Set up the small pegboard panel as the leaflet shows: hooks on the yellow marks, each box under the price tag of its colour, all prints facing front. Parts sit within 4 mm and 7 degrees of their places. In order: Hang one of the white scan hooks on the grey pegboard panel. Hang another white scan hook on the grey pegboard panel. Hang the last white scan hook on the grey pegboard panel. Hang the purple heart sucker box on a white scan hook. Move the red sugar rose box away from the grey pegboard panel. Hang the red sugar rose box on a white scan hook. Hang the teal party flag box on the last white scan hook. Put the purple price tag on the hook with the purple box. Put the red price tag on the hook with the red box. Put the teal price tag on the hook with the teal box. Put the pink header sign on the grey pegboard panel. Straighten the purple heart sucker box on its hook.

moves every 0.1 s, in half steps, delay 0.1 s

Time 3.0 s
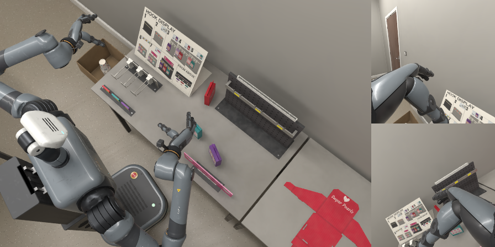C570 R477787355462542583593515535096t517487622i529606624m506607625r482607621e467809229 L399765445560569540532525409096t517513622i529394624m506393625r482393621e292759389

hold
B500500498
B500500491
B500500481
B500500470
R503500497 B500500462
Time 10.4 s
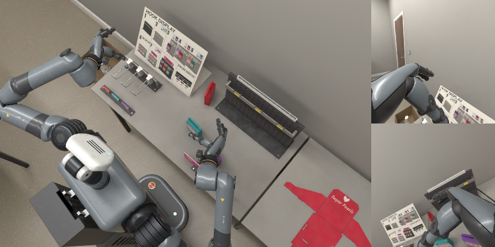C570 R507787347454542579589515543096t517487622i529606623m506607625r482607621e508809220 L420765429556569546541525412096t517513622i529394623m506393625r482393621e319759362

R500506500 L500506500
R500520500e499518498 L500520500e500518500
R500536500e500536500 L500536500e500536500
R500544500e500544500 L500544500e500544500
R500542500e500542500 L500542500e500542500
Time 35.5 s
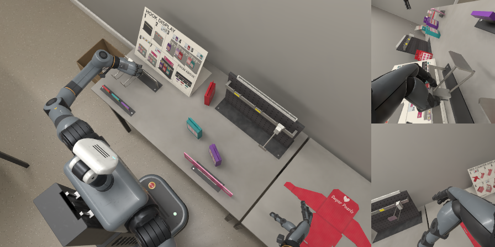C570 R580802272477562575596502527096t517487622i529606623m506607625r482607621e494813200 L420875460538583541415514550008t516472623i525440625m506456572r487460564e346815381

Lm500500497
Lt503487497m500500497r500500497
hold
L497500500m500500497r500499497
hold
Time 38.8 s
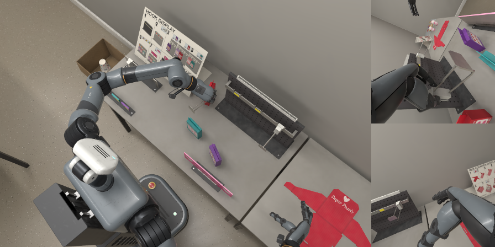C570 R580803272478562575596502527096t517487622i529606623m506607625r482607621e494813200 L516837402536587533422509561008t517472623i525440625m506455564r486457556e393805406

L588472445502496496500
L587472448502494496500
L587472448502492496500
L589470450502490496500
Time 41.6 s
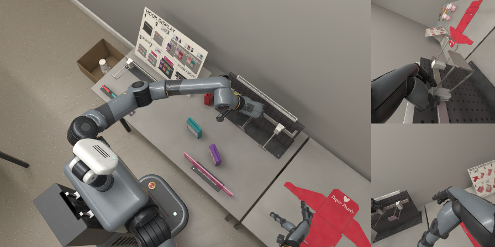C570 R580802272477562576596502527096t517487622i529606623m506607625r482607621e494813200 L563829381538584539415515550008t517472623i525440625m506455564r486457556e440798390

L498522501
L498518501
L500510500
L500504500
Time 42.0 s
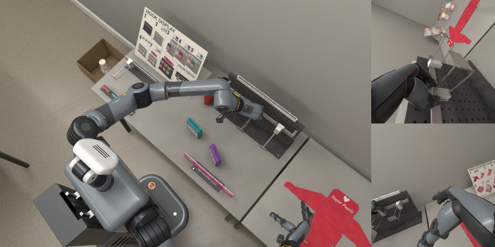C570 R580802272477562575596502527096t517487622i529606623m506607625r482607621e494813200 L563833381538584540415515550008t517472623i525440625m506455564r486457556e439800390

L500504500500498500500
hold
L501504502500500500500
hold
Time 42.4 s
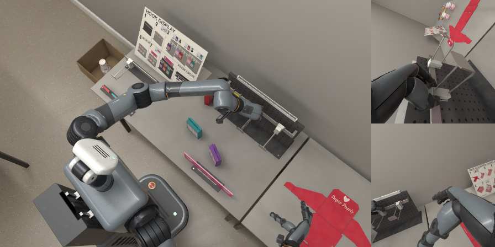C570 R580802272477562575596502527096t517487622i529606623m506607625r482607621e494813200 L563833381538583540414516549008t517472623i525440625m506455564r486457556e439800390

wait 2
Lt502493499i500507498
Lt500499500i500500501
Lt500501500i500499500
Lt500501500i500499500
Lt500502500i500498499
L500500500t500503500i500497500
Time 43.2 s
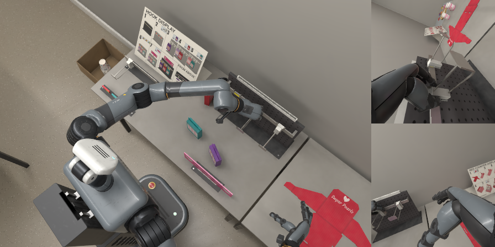C570 R580802272477562576596502527096t517487622i529606623m506607625r482607621e494813200 L563833381538584540414516549011t516474623i525438626m506455564r486457556e439801389

Lt501509500i501489500m500501504r500501504
Lt501507500m500501507r500501505
Lt500503500m500501507r500500506
Li500498500m500500506r500501505
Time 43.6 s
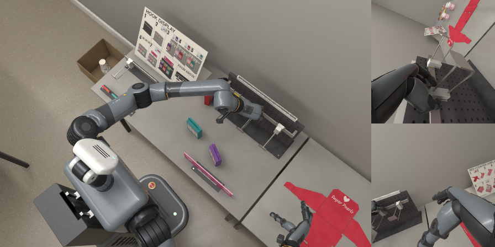C570 R580802272477562576596502527096t517487622i529606623m506607625r482607621e494813200 L563833381538584540414516549022t517481624i526429625m506456568r487458559e439801389

Lt500499500m500500504r500501505
hold
L495490497
L487474488m500500501
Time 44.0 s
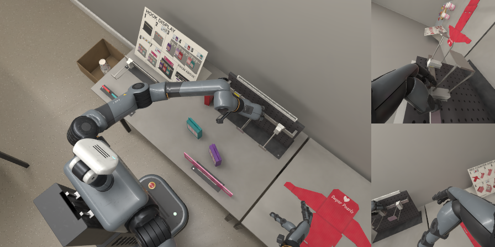C570 R580802272477562575596502527096t517487622i529606623m506607625r482607621e494813200 L563833381538584540414516549022t517480623i526427625m506456574r487459566e439801389

L477458483
L467444481
L452450499497500503500
L432474538492502507500
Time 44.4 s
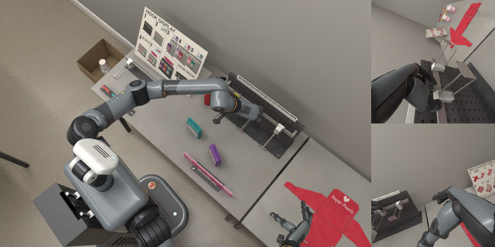C570 R580803272477562576596502527096t517487622i529606623m506607625r482607621e494813200 L559825377538583540414516549022t517480623i526427625m506456575r487459566e436799393

L417496566491502508500
L411504574491502508500e418508542
L410510570491502508500e414506538
L408512568491502505500
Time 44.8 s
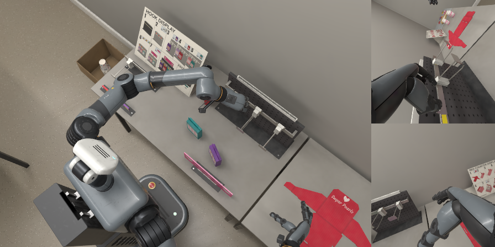C570 R580802272477562576596502527096t517487622i529606623m506607625r482607621e494813200 L542822388535587535414515549022t517480623i526427625m506456575r487459566e422800401

L409514566493502504500
L407516564493502504500
L405520564493502501500
L403522562494502500500
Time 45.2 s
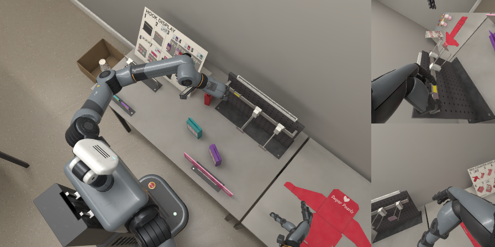C570 R580802272477561576596502527096t517487622i529606623m506607625r482607621e494813200 L522824402533590529415515550022t517480623i526427625m506456575r487459566e402802407

L402522561496502501500
L403522560496502501500
L402524558496502498500
L404524557496502498500
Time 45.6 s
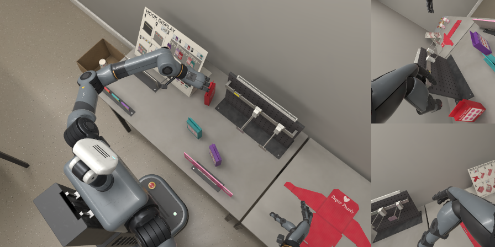C570 R580802272477562576596502527096t517487622i529606623m506607625r482607621e494813200 L502829414534590526416518551022t517480623i526427625m506456575r487459566e382804406

L401524557
L401524557499500498500
L401526554500500497500e430508465
L401528554500500497500e438512461
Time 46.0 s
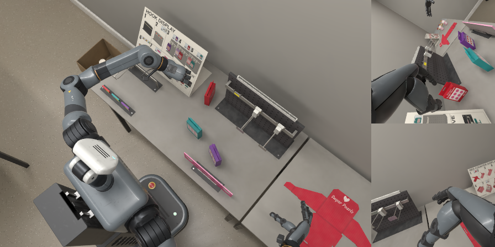C570 R580802272477562576596502527096t517487622i529606623m506607625r482607621e494813200 L481833426536590524416520551022t517480623i526427625m506456575r487459566e364804401

L400528552502500496500e443510462
L400528552503500497500e449508462
L400528552504498499500
L401530551504498499500
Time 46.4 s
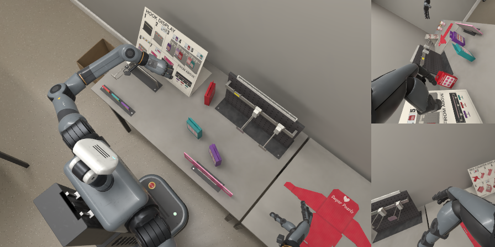C570 R580802272477562576596502527096t517487622i529606623m506607625r482607621e494813200 L459839437539589525417522552022t517480623i526427625m506456575r487459566e351806392

L400532549506498498500
L400532549506498498500
L401532548506496498500
L400534547507496499500
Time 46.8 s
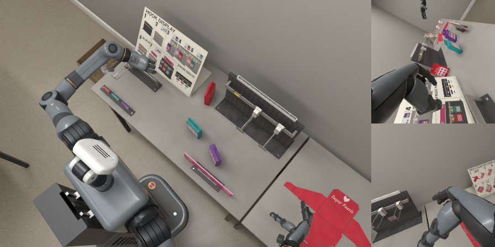C570 R580802272477562576596502527096t517487622i529606623m506607625r482607621e494813200 L438845447541587528417522552022t517480623i526427625m506456575r487459566e344808385

L405536545508496501500
L410536543508496501500
L427532534508496501500
L447524524507498502500
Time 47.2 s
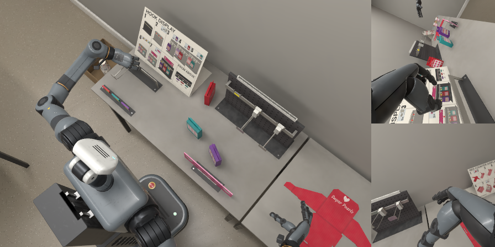C570 R580802272477562576596502527096t517487622i529606623m506607625r482607621e494813200 L418852457541584534416520551022t517480623i526427625m506456575r487459566e340809380

L466516516e502506496
L478512511504498502500e503508497
L475514511
L462520517504498502500
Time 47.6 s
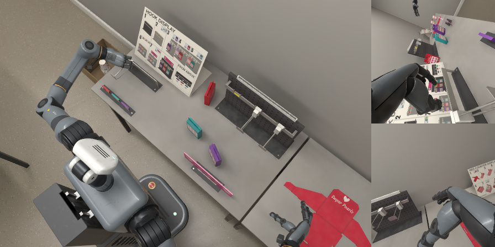C570 R580802272477562575596502527096t517487622i529606623m506607625r482607621e494813200 L409856461540583538416518551022t517480623i526427625m506456575r487459566e340810379

L457522521506498500500
L463520519506498500500
L475514511504498502500
L488508505
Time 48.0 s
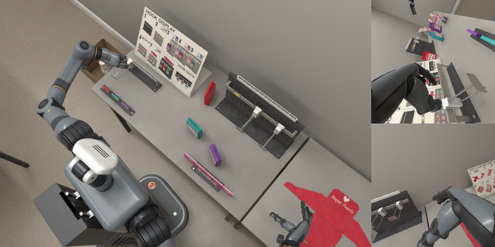C570 R580802272477562575596502527096t517487622i529606623m506607625r482607621e494813200 L401860465540582542415516550022t517480623i526427625m506456575r487459566e341811379

hold
L500500500
hold
hold
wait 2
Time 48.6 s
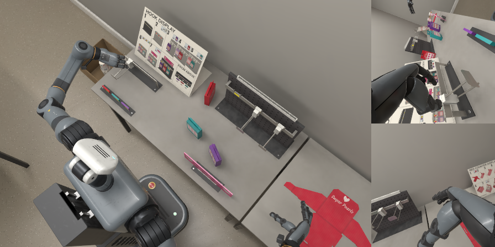C570 R580802272477562575596502527096t517487622i529606623m506607625r482607621e494813200 L399861466539582543415515550022t517480623i526427625m506456575r487459566e341811379

L500500497
hold
hold
hold
L505512506
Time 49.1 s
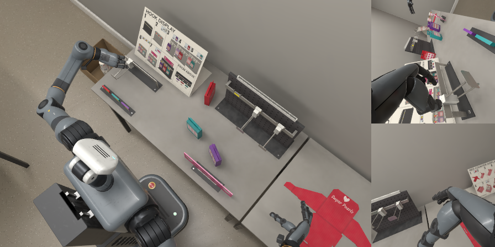C570 R580802272477562575596502527096t517487622i529606623m506607625r482607621e494813200 L399861466539582543415514550022t517480623i526427625m506456575r487459566e341811379

L512526514
L519534518498502501500
L520538520
L519536518498500501500
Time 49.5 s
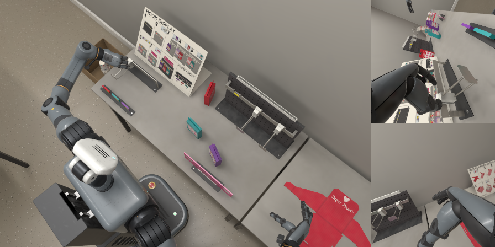C570 R580802272477562575596502527096t517487622i529606623m506607625r482607621e494813200 L402867469539582542415514551022t517480623i526427625m506456575r487459566e345813382

L516532515t500497500i500505499
L513526512t500495500i499507499
L509522511
L505512506t500496500i500504500
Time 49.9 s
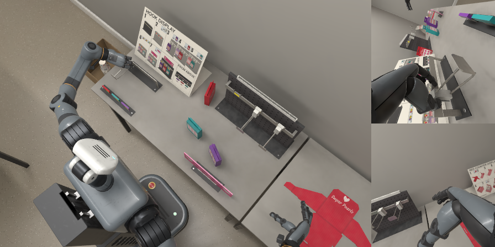C570 R580802272477562575596502527096t517487622i529606623m506607625r482607621e494813200 L406874472539583541415515550016t517477623i525432625m506456575r487459566e352815386

Lt500496500i500503500
Li500503500
Lt500501500i500504500
hold
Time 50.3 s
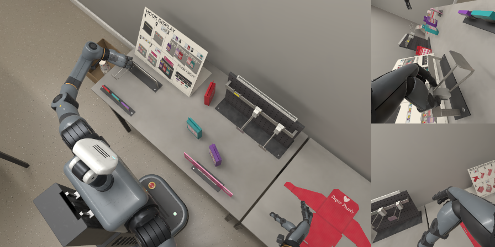C570 R580802272477562575596502527096t517487622i529606623m506607625r482607621e494813200 L406875472538583541415514550010t517473624i525436625m506456575r487459566e353816387

Li500504500
Lt500495499i500503499
Lt501489498i500507498m500500497r500500498
Lt501485497i499510496r500500497
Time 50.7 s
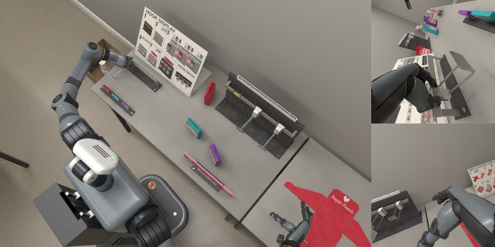C570 R580802272477562575596502527096t517487622i529606623m506607625r482607621e494813200 L406875472538583541415514550010t517474623i525439624m506456575r487459566e353816387

Lt501488497m500500497
L500496500t502488497i499512496m500500497r500500497
L500480500m500500497r500500497
L503460497m500500497
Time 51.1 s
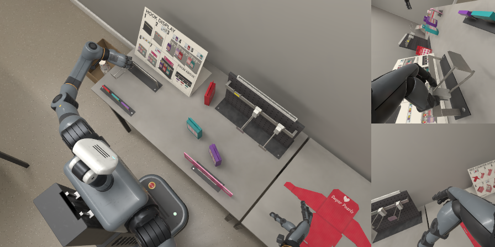C570 R580802272477562575596502527096t517487622i529606623m506607625r482607621e494813200 L406874472538583541415514550007t516471623i525439624m506456570r487459562e353816387

L519444489500502503500m500500497r500500497
L540440479501504504500
L569448467501506507500m500500497r500499497
L590460457499508508500e495492504
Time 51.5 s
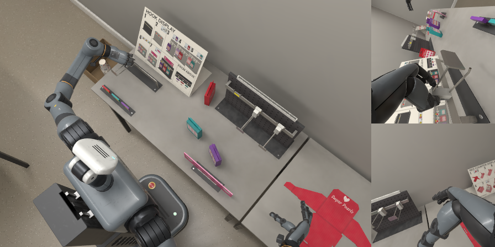C570 R580802272477562575596502527096t517487622i529606623m506607625r482607621e494813200 L412863469537583541415512552007t516472623i525439624m506456567r487459559e348812385

L597466450499510508500
L596468449499508508500m500499498r500499499
L595466447501506507500
L595466445500508506500
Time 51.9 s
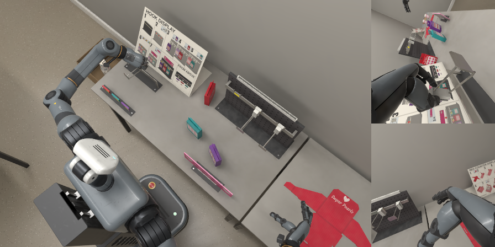C570 R580802272477562575596502527096t517487622i529606623m506607625r482607621e494813200 L433856458533586539418506557008t516472623i525439624m506456564r486458557e347809387

L592468444500508506500
L592468444501506504500
L593468443500504503500e532494525
L592466442500504503500e541500526
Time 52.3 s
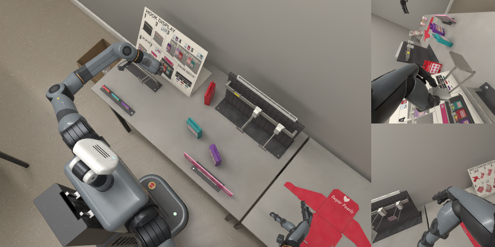C570 R580802272478562575596502527096t517487622i529606623m506607625r482607621e494813200 L453849446530587538420502560008t516472623i525439624m506455564r486457557e352805393

L591466443e543498526
L591468443500502500500
L591468440499502498500
L591468440500502497500
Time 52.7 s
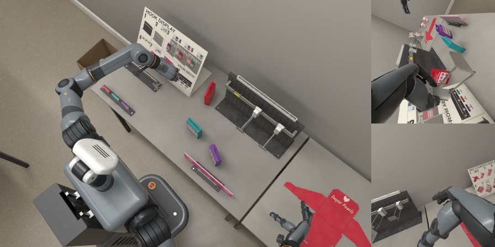C570 R580802272478562575596502527096t517487622i529606623m506607625r482607621e494813200 L473842434530588538421500562008t516472623i525439624m506455564r486457557e361804399

L592468442500502494500
L592468442
L592470442499498496500
L592470444499496493500
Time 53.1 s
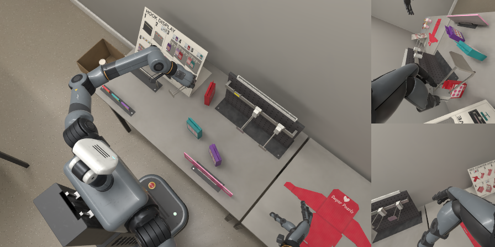C570 R580802272478562575596502527096t517487622i529606623m506607625r482607621e494813200 L493835421532587538422502562008t516472623i525439624m506455564r486457557e375805404

L593470446498496491500
L593472449499496493500
L592474450499494493500
L586476455498492491500t504488497
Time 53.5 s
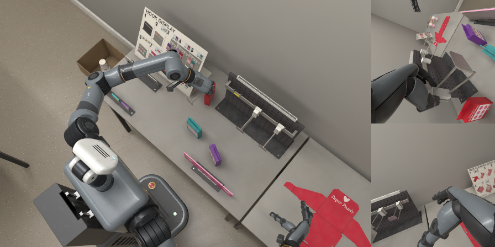C570 R580802272478562575596502527096t517487622i529606623m506607625r482607621e494813200 L514829410535586538420506559008t516472623i525439624m506455564r486457557e392805406

L569480464499494493500
L550486475500496494500
L531490487499496496500
L522494492
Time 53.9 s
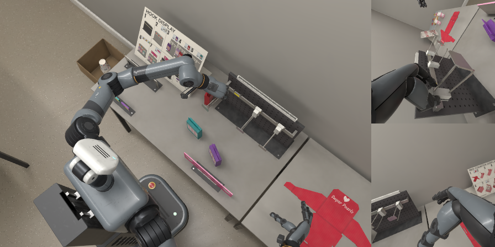C570 R580803272477562575596502527096t517487622i529606623m506607625r482607621e493813200 L528825402536585539417510556008t517472623i525439624m506455564r486457557e406804405

L529492488500496497500
L541490483499494496500
L542488482499494496500
L535492486500494497500
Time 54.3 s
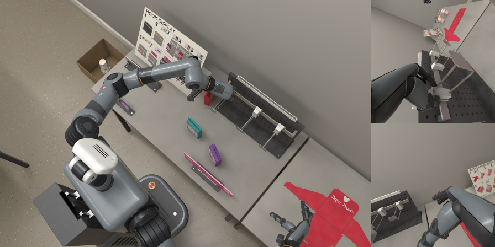C570 R580802272478562575596502527096t517487622i529606623m506607625r482607621e494813200 L535824400537584540416512552008t517472623i525439624m506455564r486457557e413804403

L519494491499496498500
L507496496499498498500
hold
hold
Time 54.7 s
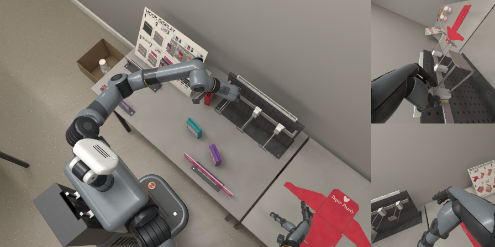C570 R580802272477562575596502527096t517487622i529606623m506607625r482607621e494813200 L539822398537584540414513550008t517472623i525439624m506455564r486457557e417803402

hold
L505506506
L509512511500500497500
L510516512
